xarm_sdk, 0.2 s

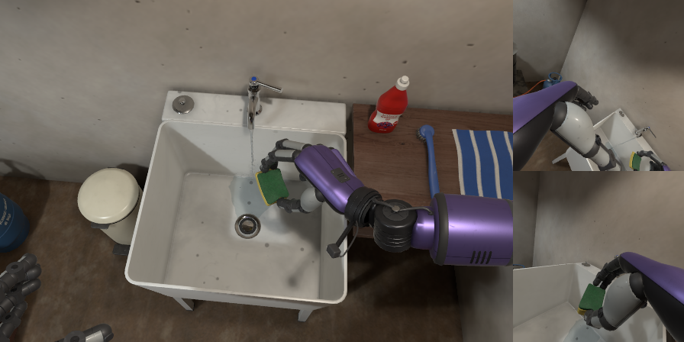R 741 -510 357, 50 30 -81, 86 -30 41, 76, tips 26 29 218, 42 131 220, 11 131 220, -17 71 113, -37 68 102. L 718 -8 658, 15 -89 -44, -94 -27 22, 168, tips 26 18 216, 37 -182 218, 7 -183 219, -22 -184 213, -49 -181 180. Camera 443 -199 1319, 34 -27 -90, -64 -77 -1
right.set_servo_cartesian([741.1, -510.5, 357.0, 153.0, -24.1, 82.6])
right.set_gripper_position(384)
right.move_thumb(26.0, 28.9, 217.8)
right.move_index(41.6, 130.5, 219.7)
right.move_middle(11.1, 131.3, 219.5)
right.move_ring(-17.1, 71.0, 113.2)
right.move_little(-37.2, 68.3, 102.3)
left.set_servo_cartesian([717.6, -8.1, 657.8, 153.0, -60.7, -50.3])
left.set_gripper_position(850)
left.move_thumb(26.2, 18.5, 216.2)
left.move_index(36.9, -182.3, 218.3)
left.move_middle(7.0, -182.9, 219.3)
left.move_ring(-21.9, -184.0, 212.7)
left.move_little(-49.1, -180.8, 180.0)

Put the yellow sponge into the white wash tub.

right.set_servo_cartesian([778.2, -476.5, 336.6, 149.9, -21.4, 89.4])
right.set_gripper_position(306)
right.move_thumb(26.3, 32.2, 217.5)
right.move_index(41.6, 129.5, 219.6)
right.move_middle(11.0, 129.4, 219.2)
right.move_ring(-17.2, 70.8, 112.8)
right.move_little(-37.3, 68.4, 101.4)
left.set_servo_cartesian([717.5, -8.2, 657.7, 153.0, -60.8, -50.4])
